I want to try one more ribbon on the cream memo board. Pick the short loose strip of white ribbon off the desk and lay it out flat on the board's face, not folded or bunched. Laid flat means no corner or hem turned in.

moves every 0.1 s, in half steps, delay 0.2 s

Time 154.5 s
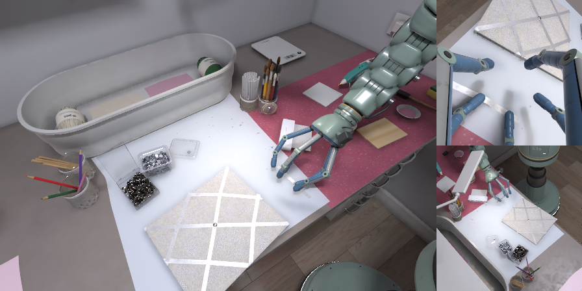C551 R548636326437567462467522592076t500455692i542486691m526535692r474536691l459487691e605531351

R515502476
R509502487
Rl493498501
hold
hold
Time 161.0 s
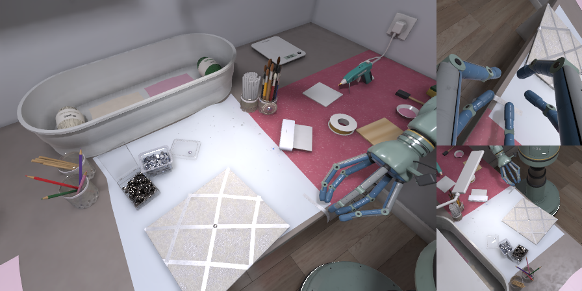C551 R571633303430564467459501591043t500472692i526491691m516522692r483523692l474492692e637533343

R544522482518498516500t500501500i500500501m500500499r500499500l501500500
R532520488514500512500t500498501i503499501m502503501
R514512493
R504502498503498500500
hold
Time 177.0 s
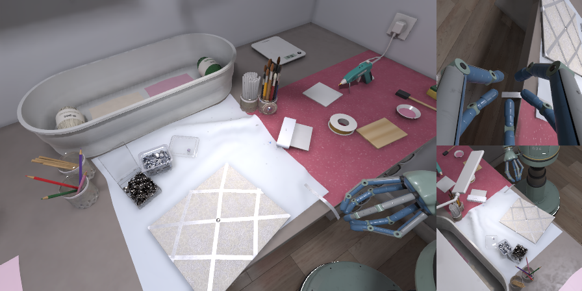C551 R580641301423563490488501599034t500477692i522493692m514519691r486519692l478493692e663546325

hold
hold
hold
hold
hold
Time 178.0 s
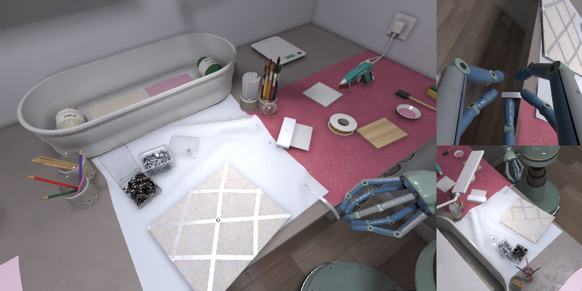C551 R580641301423563490488501599034t500477692i522493692m514519691r486519692l478493692e663546325

R516510506490510499500
R519518506486512498500
R519526503484514497500
R514526502484514497500
R509524502486514498500
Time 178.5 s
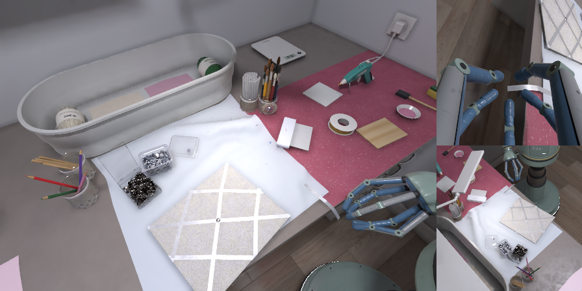C551 R584645302423563491497511599034t500477692i522493692m514519691r486519692l478493692e664549325

R504518501488512498500
R498512499491510498500
R491512498
R486514498
R486514498
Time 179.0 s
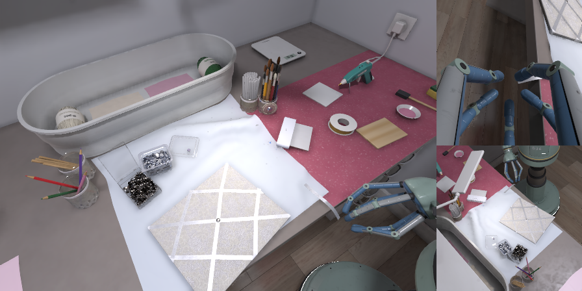C551 R584649302423563492507520598034t500477692i522493692m514519691r486519692l478493692e663554325

R488512498
R493510499
R492510501m501501501
hold
Rm504505503
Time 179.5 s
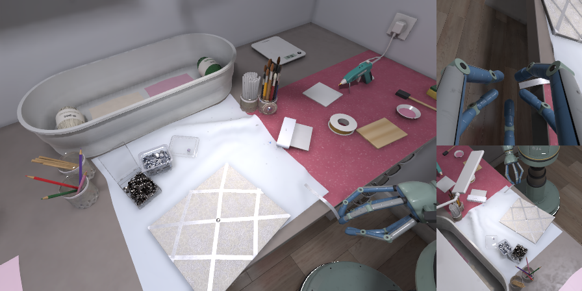C551 R582652301422563493507519598031t500477692i522493692m511515690r486519692l478493692e660556325

hold
Rm505507503
Rm505507502
hold
Rm506508501
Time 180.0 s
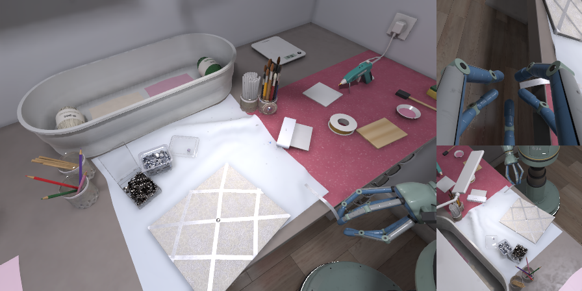C551 R581652301423563493507520598031t500477692i522493692m511516692r486519692l478493692e659556326

hold
Rm507509501
hold
Rm507510502
Rm508511502
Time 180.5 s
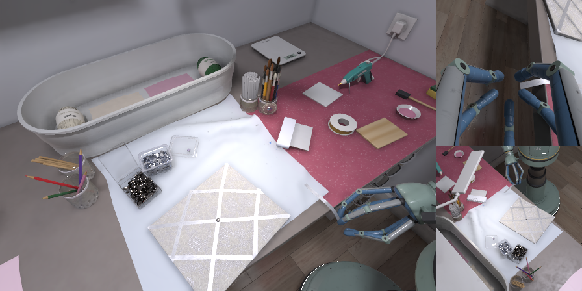C551 R581652301423563493507520598031t500477692i522493692m512516691r486519692l478493692e659557326

hold
hold
Rm508512503
Rm509512503
hold
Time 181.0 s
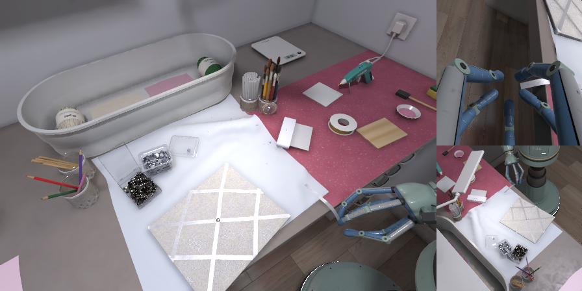C551 R581652301423563493507520598032t500477692i522493692m512516691r486519692l478493692e659557326

Rm509513503
hold
hold
Rm510513503
hold
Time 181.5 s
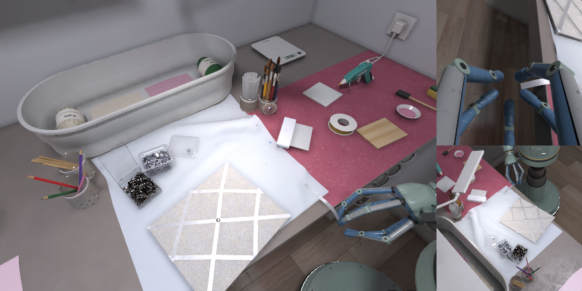C551 R581652301423563493507520598032t500477692i522493692m513517691r486519692l478493692e659557326

hold
hold
Rm510514502
hold
hold
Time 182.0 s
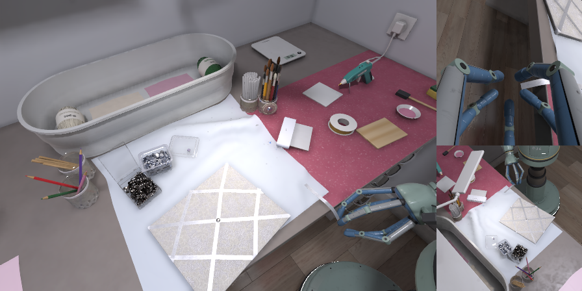C551 R582652301423563493507520598033t500477692i522493692m513518692r486519692l478493692e659557325

hold
hold
Rm511515503
hold
hold
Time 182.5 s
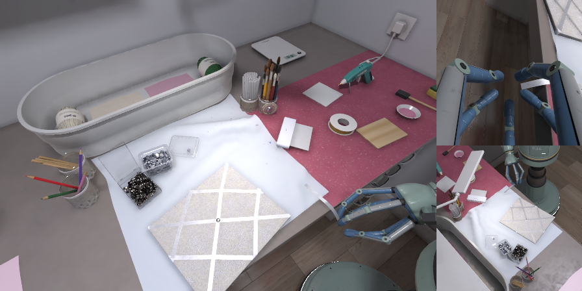C551 R582652301423563493507520598033t500477692i522493692m513518691r486519692l478493692e659557325

hold
Rm511515502
hold
hold
hold
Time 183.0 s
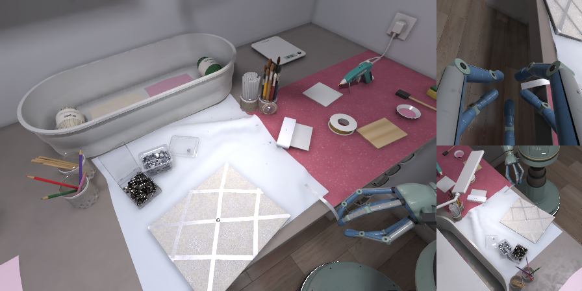C551 R582652301423563493507520598033t500477692i522493692m513518691r486519692l478493692e659557325

hold
hold
Rm511516503
hold
hold
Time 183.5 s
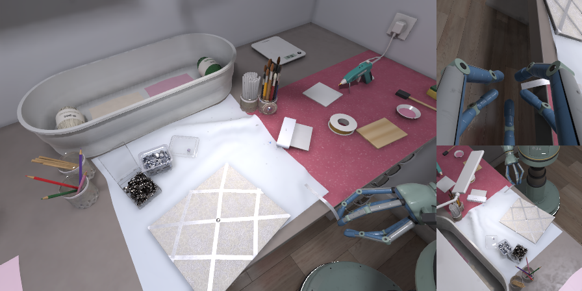C551 R582652301423563493507520598033t500477692i522493692m513518691r486519692l478493692e659557325

hold
hold
hold
Rm512516503
hold
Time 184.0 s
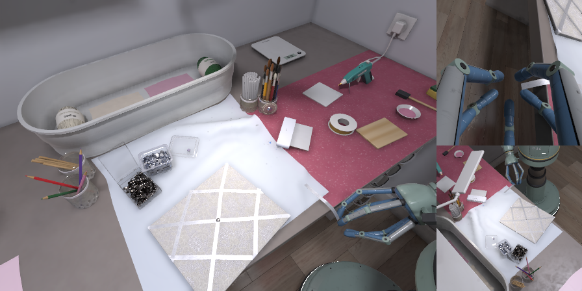C551 R582652301423563493507520598033t500477692i522493692m513518692r486519692l478493692e659557325

R493498505
R487494500
R488490498
R493488502t500504500i497501500m505507502r502498500l503501500
R498486506t500507500i494502500m498497500r503496500l506502500
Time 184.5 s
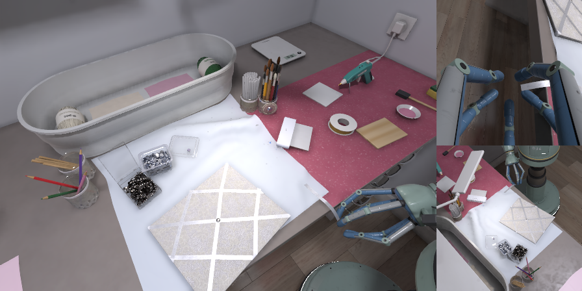C551 R580651299422563493507520598035t500477692i522493692m515521692r486519692l478493692e659556325

R498488506m496494499r503496500
R496488505t500507500i494502500m495493499r503496500l506502500
R497490503t500507500i494502500m495494499r503496500l506502500
R498492506t500507500i494502500m496495500r503496500l506502500
R498494506t500507500i494502500m496495500r503496500l506502500
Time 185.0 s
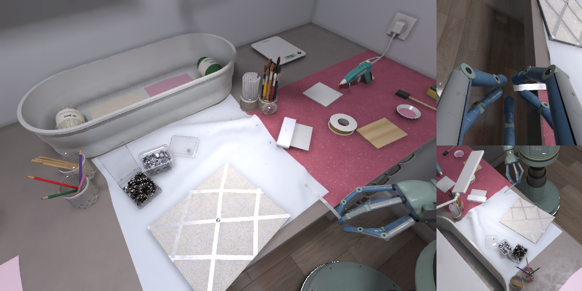C551 R580648301423563493507520598019t500487692i514496692m511515692r490513692l486495692e659553325

R498494506t500507500i494502500m497495500r503496500l506502500
R499496504t500507499i494502499m496495499r503496500l506502499
R499498504t500508499i493502499m496495500r503496500l507502499
R500498503t500508499i492502499m497495500r503495500l508503499
R500492500m496495500r504495500
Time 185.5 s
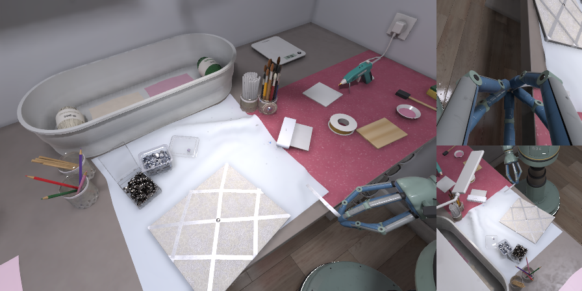C551 R579647302423563492507520598005t500494693i508497693m506509692r494508692l492497693e659552326

R500484500i490503498m495493499r504494499l510503498
R499478502t500507497m495493498r505493498
R497476503m494492498r506492498
R499484502t500509496i489504495m495493496r505494496l510503495
R500494497t500514494i481506492m490486493r509488493l518506492
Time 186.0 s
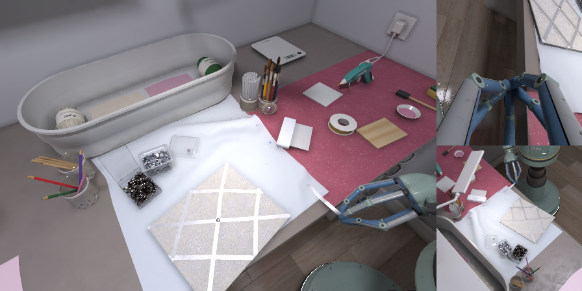C551 R579643302423563493507520598001t500495694i508497695m505507694r496505694l493498695e661548325

Rt500520491i474508487m486480488r513482489l525508487
Rt500522490i472509485m484478487r514480488l528509486
hold
hold
hold
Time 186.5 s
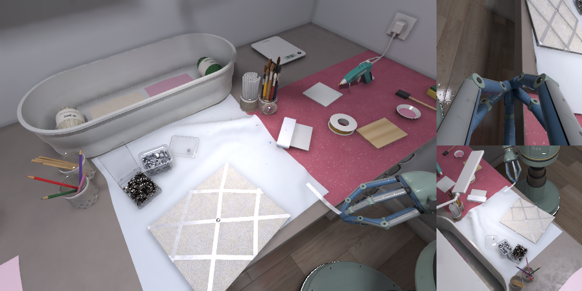C551 R579642302423563493507520598000t500497694i507498695m504506693r498503692l493498694e662547325

hold
hold
hold
hold
hold
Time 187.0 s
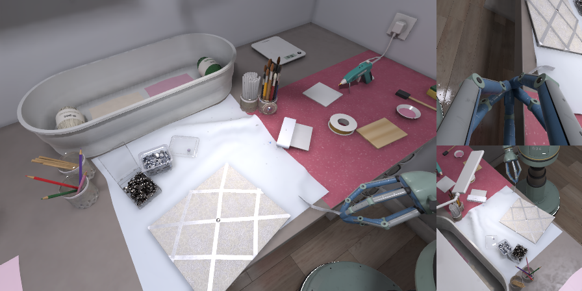C551 R579642302423563492507520598000t500496694i507498694m504506693r498503692l493498694e662547325

hold
hold
hold
hold
hold
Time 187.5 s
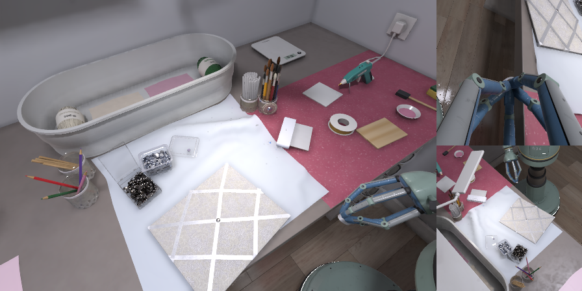C551 R579642302423563492507520598000t500496694i507498694m504506693r498503692l493498694e662547325

hold
hold
hold
hold
hold
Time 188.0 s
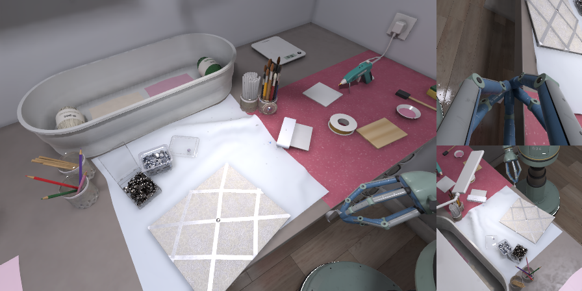C551 R579642302423563492507520598000t500496694i507498694m504506693r498503692l493498694e662547325

hold
hold
hold
hold
hold
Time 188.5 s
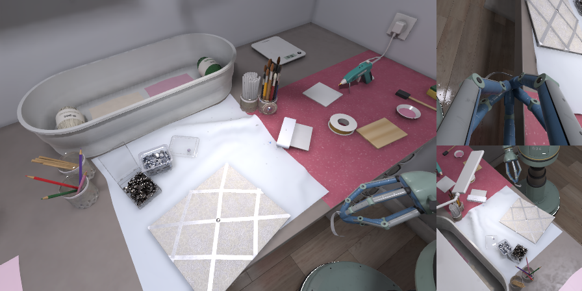C551 R579642302423563492507520598000t500496694i507498694m504506693r498503692l493498694e662547325

hold
hold
hold
hold
hold
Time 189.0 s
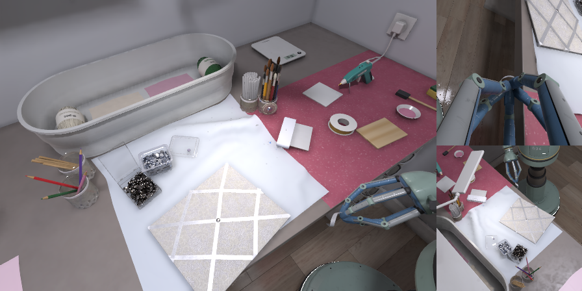C551 R579642302423563492507520598000t500496694i507498694m504506693r498503692l493498694e662547325

hold
hold
hold
hold
hold
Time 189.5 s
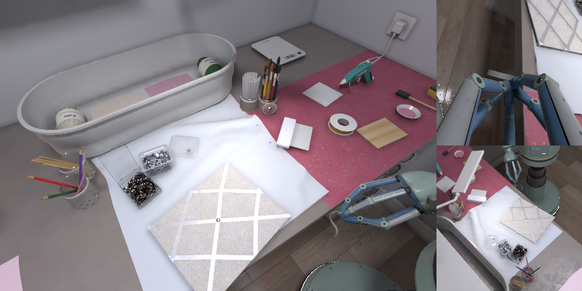C551 R579642302423563492507520598000t500496694i507498694m504506693r498503692l493498694e662547325

hold
hold
hold
hold
hold
